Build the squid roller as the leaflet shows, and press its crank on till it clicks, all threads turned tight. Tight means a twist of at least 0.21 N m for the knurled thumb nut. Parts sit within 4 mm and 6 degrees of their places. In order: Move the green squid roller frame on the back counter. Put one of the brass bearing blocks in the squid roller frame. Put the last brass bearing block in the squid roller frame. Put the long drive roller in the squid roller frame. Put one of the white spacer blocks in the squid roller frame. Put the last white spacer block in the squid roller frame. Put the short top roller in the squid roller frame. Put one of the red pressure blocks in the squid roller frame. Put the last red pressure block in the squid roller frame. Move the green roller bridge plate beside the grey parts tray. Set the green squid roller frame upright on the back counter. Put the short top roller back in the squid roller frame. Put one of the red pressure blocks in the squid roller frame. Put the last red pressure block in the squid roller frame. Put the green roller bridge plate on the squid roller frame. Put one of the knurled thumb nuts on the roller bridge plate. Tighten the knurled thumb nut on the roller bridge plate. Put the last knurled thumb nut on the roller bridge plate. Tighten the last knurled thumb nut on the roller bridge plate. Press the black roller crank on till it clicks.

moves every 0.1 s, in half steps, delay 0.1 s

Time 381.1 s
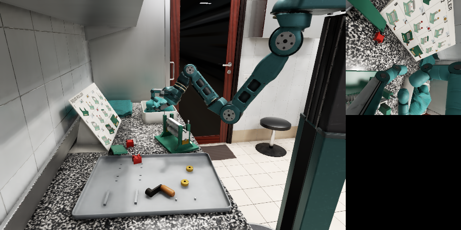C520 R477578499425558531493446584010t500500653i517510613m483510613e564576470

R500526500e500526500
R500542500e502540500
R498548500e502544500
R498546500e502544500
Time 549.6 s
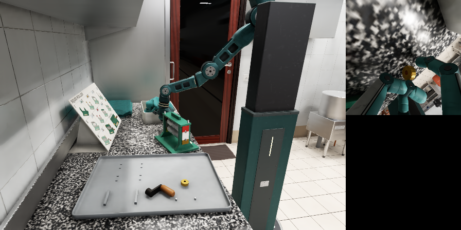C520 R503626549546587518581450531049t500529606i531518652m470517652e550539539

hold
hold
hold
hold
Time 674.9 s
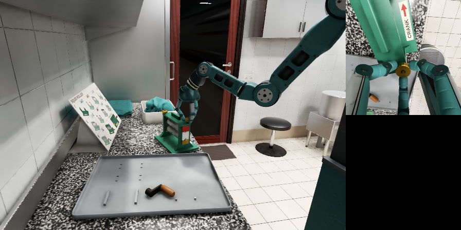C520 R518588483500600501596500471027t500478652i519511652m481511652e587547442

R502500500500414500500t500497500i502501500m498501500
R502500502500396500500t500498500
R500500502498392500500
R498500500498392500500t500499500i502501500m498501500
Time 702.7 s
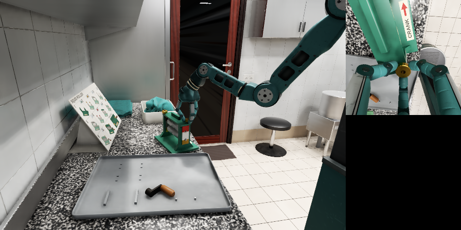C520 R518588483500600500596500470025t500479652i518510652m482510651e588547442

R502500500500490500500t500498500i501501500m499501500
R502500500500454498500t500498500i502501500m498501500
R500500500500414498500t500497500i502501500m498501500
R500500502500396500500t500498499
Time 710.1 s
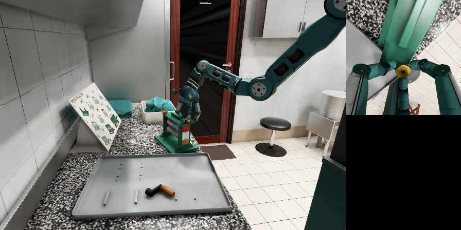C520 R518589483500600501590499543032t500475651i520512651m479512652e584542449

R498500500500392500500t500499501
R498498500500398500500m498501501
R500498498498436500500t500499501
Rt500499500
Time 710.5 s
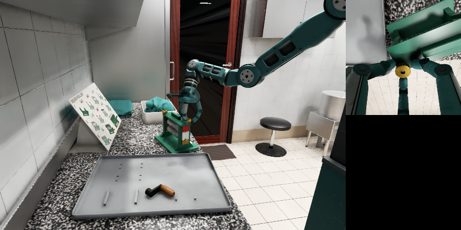C520 R518589484500600501533499594036t500474652i522513652m477513653e574531458

Ri502501501
hold
Rt500503500i499500501m503498500
R498502502t500505500i496498500m505497500
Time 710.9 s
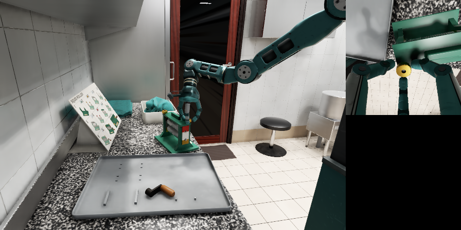C520 R518588483500600500523500597037t500473652i522513652m476514653e573529459

R498502502500502500500t500505500
R500502502500504500500t500501500i499499500m502499499
R500502500500510500500t500507497i491495496m510494495
R500500500500546500500t500512494i485491492m516491491
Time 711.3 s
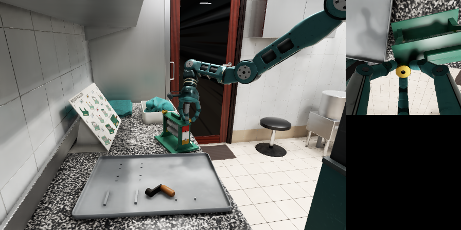C520 R518589483500600500525500597028t500477652i519511652m481511653e573529459

R500500500500586500500t500511495i486492493m515492493
R500498500500604500500t500513495i484491492m517490491
R500498500500608500500t500515494i482490490m520489489
R500500500500608500500t500517492i479488488m522487487
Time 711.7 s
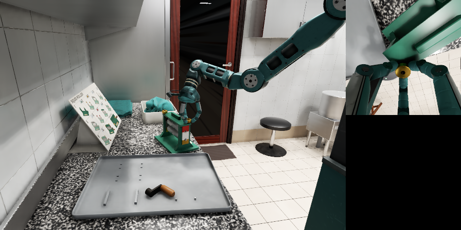C520 R518589484500600500570500571024t500479651i517510651m482510651e580538454

R500500500502608500500t500518491i478487486m524486485
R500498500502608500500
R500498500500600502500t500517492i479488488m522487487
R500498500500564502500t500516492i480489488
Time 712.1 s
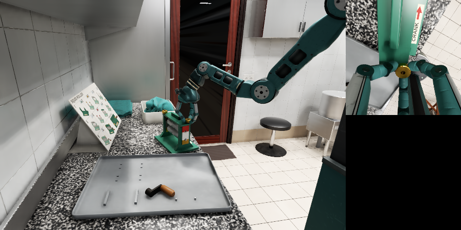C520 R518589483501600500600499498023t500480651i517510651m483510651e587546445

Ri480489489m521488488
Rt500513494i483491491m518490490
Rt500510496i487493494m514492493
Rt500507497i490495495m511494495
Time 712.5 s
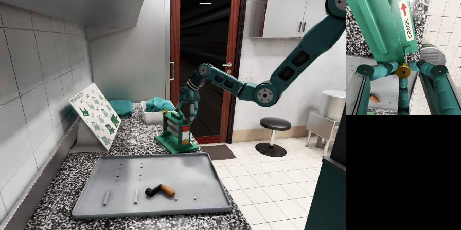C520 R518589483500600500595500470023t500480651i517510651m483510651e588547442

Rt500503499i496498499m504498499
R500500500500498500500t500500499i500500499m500500499
R500500500500496500500t500499500i501500500m499500500
R500500500500490500500t500498499i501501499m499501499
R500500500500454500500t500498500i502501500m499501500
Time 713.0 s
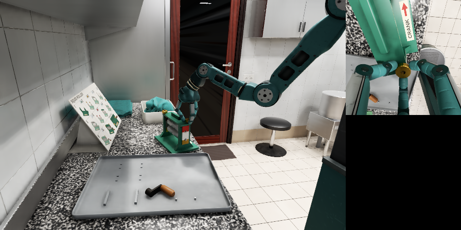C520 R518589483500600500596500472027t500478652i519511652m481511652e588547442

R500500500500414498500t500497500i502501500m498501500
R500500502500396498500t500498500i502501500m498501500
R500500502498392500500t500499500
R500500502498392502500t500499500i502501500m498501500
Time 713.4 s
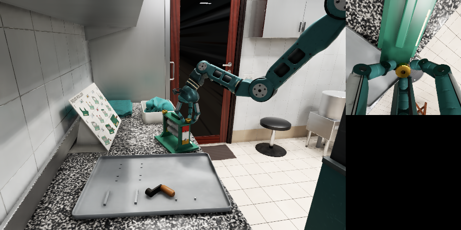C520 R518589483501600501594499534032t500475651i521512652m479512652e585544447

R500500502500392502500t500498501
R500500500500392500500i502501501
R498498500500400500500m499501501
R498498498498438500500
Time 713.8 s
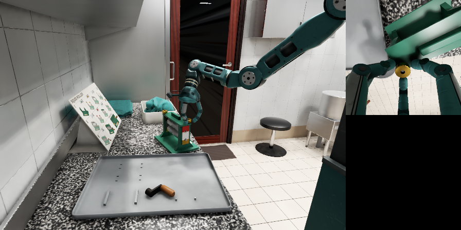C520 R518589484500600500541500591036t500473652i523513652m477513652e577534456

R498500498498478500500i501501500
R500504498500496498500
Ri502501501
Rt500503500i499499501m503498500
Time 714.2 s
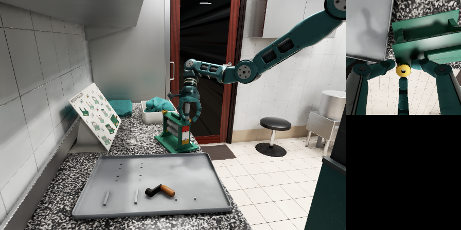C520 R518588483500600500523500597036t500473652i522513652m476514653e573529459

R498504502500502500500t500505500i497498501m505497500
R500504502500504500500i496498500m505497500
Rt500501500i499499499m502499499
R500502500500512500500t500507498i491495496m510494496
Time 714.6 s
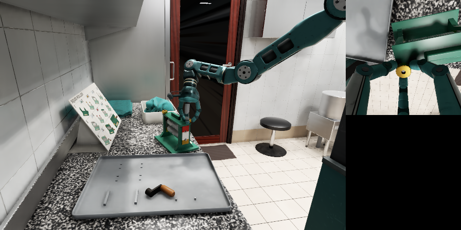C520 R518589483500600500524500597028t500478652i519511653m481511653e573529458

R500500500500548500500t500512495i485491493m515491492
R500500502500586500500t500514494i482490491m519489490
R500500500500604500500m517490490
R502498500500608500500i484491492m517490491
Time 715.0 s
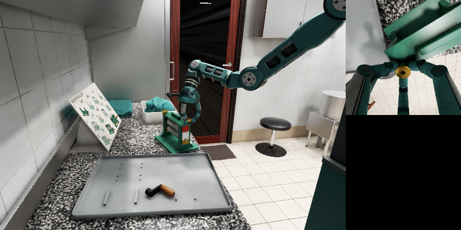C520 R518589483500600500563500578024t500480652i517510651m482510652e578535456

R500500500500608500500
R500500500500608500500t500512495i485491492m516491492
R502498500502608500500t500511495i486492492m515491492
R500498500502600500500t500510495i486492493
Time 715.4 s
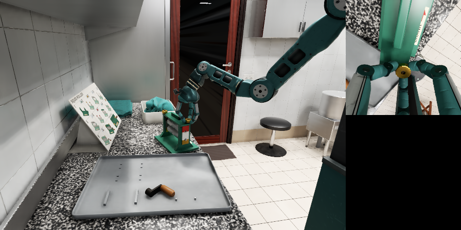C520 R518589483500600500600500508024t500480652i517510652m482510652e586544447

R500498500500564502500i487493493m514492492
R500498500t500510496m514492493
hold
Rt500511495i486492492m515491492
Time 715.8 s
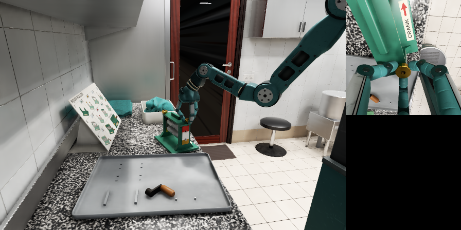C520 R518589483499600500595500470024t500480652i517510652m482510652e588547442

Rt500508497i489494495m511493495
Rt500503499i496498499m504498499
R500498500500498500500t500499500i501500500m499500500
R500500500500496500500t500499500
R500500500500490500500t500498499i501501499m499501499
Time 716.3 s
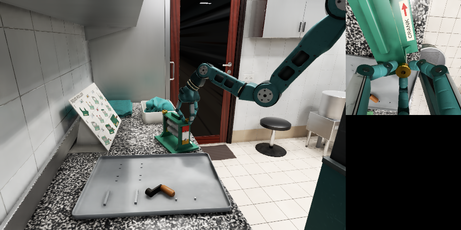C520 R518589483499600500596500471027t500478652i518511652m481511653e588547442

R500500500500454498500t500498499i502501499m498501499
R502500500500414498500t500496500i503502500m497502500
R500502500500396500500t500497500
R500500502498392500500m498501500
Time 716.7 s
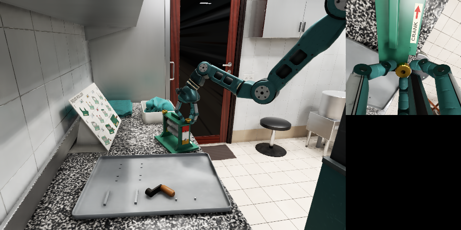C520 R518589483501600500599499514032t500475652i521512652m479512652e586546445

R500500502498392500500t500499500i502501500
R500500502500392500500t500499501m499501500
R498500500500392500500
R498498500498400500500i501501501
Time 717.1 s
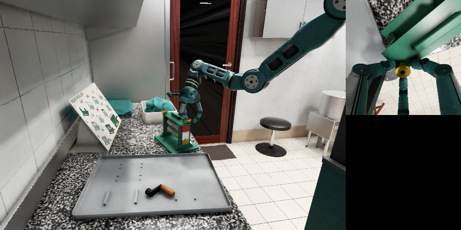C520 R518589484500600501558499581036t500474652i523513652m477513652e580537454

R500498498498436500500t500499500
R498500496
R498504498500496500500
hold
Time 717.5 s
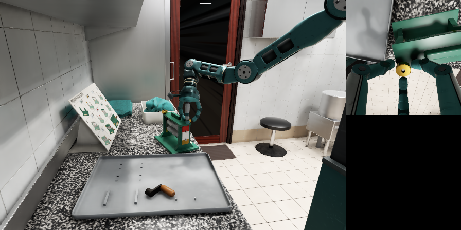C520 R518588483500600500523500597036t500473652i522513652m477513652e573529459

Ri502501500
Rt500502500i499499500m502499500
R500504502500502498500t500504500i497498500m504498500
R498504502500504498500t500504500
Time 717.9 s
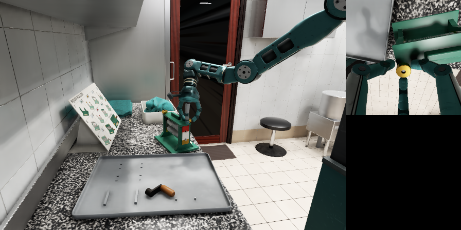C520 R518588483499600500523500597035t500474652i521512652m477513652e573529459

Rt500504500i497498500m504498500
R500502500500512500500t500503499i497499499m503498499
R500502500500548500500t500511495i487492493m514492493
R500502502500586500500t500515493i480489489m521488488
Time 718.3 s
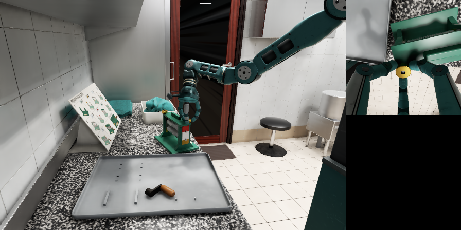C520 R517589483500600500531500595027t500478652i518510652m481511652e573529458

R502500500500604500500t500516492i480488488m522487487
R502500500500608500500
R500500498500608500500t500518491i479488486m523487485
R500498498502608500500t500520490i476486484m526485483
